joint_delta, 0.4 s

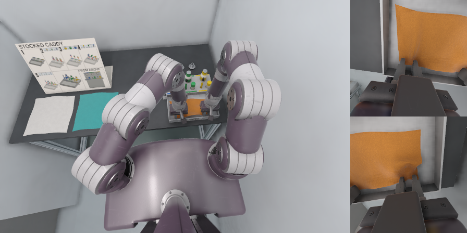R joints 8 40 48 89 -3 3 -5, 369 -231 20, 0 0 -100, 0 -100 0, 20. L joints -39 62 14 92 -1 12 40, 368 -62 20, 0 0 -100, 0 -100 0, 20. Torso joints 797. Base. Head -6 66. Camera 1 -7 850, 40 -4 -91, -10 -100 0

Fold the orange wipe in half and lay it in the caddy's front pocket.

R485505499496506504509488 L490512493482503519507488 B500500500
